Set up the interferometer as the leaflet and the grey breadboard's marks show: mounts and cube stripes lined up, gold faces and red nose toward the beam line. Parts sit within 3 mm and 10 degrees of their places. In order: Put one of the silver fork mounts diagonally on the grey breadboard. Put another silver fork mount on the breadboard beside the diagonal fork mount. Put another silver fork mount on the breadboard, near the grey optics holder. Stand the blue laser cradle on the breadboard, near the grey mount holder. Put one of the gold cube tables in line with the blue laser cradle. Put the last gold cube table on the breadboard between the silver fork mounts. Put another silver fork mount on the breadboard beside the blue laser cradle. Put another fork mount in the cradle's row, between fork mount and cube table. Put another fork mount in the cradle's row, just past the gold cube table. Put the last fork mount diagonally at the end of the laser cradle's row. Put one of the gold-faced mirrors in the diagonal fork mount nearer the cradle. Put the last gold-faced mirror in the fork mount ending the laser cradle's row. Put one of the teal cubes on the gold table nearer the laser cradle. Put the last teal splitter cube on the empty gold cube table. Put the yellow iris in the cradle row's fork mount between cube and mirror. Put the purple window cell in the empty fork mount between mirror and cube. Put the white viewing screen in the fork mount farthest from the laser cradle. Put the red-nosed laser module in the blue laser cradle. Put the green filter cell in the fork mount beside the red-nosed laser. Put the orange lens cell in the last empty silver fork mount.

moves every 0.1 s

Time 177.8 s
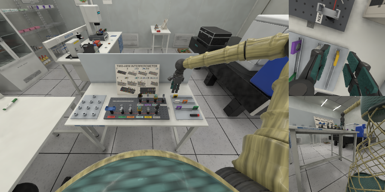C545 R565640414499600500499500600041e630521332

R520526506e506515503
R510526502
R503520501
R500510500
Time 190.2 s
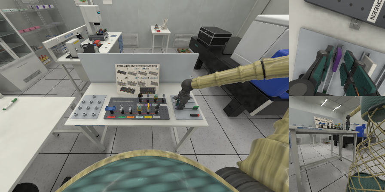C545 R572660381500600500499500600014e646528320

hold
R499498499
R499493499
R500487500
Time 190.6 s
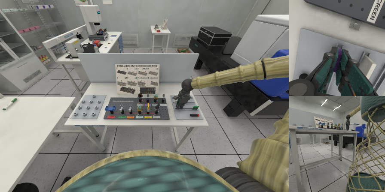C545 R572659380500600500499500600008e646528320

R500477500500499500500
R499470500500496500500e507492486
R499468500500491500500e508493485
R498469500500487500500e506493487
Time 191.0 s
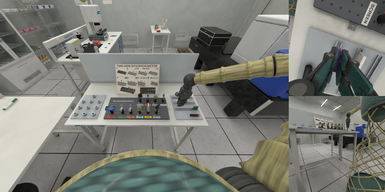C545 R572647381500600500492500600008e649524314

R494469502500483500500e502491491
R487469504500481499500e497489497
R479474506500481499500
R471480509500481500500
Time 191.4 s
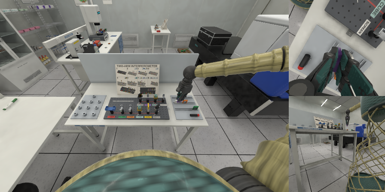C545 R567634382500600501466499594008e647520313

R467488510499481500500
R465493511500481500500
R465495511500481500500e477497524
R466494511500481501500
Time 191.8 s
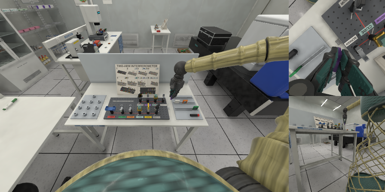C545 R553630387501600500441501580008e637516323

R466494511500481501500
R465495511501481501500
R464494511501481500500
R465494510500481500500e477501520
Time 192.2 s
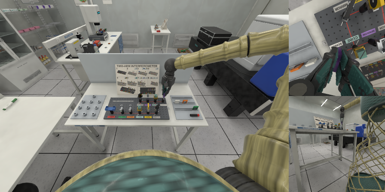C545 R538628392500600500420500560008e626514332

R465494511500481501500e478503519
R466495511500481501500e477503518
R466495511501481500500e476502518
R465494511501481500500
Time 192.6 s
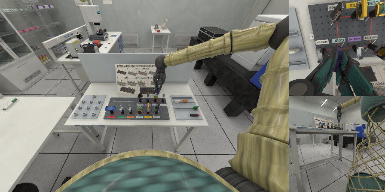C545 R524626396500600500408500538008e615515340

R465495511500481500500
R466497510500481501500
R472504509500483501500
R479512507500487500500e484512514
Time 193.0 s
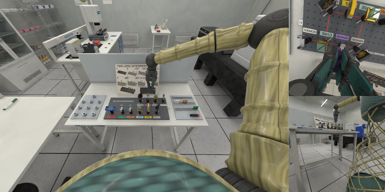C545 R509626401500600500400500507008e604517347

R487518504501492500500
R494519502501496500500
R498517500
R500513499
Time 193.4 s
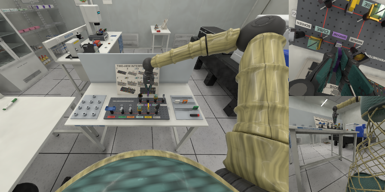C545 R505632402500600500400500499008e600521351

R500508500
R500504500
R500502500
R500502499
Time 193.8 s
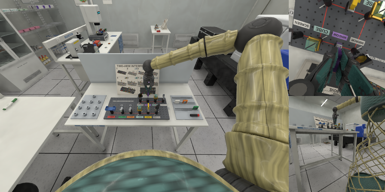C545 R505636402500600500400500500008e599522352

hold
hold
hold
R500502500
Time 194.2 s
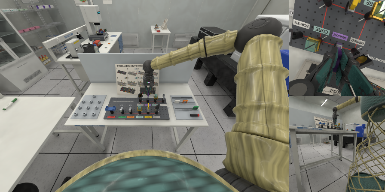C545 R505636402500600500400500500008e599522352

R500505500
R500508500500499500500
R500509500
R500509500e500508503
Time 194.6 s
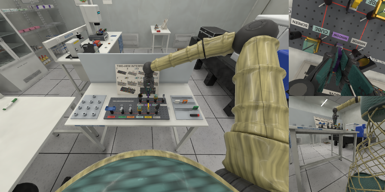C545 R505640402500600500400500499008e599524353

R499509500
R500508500
R500506500
hold
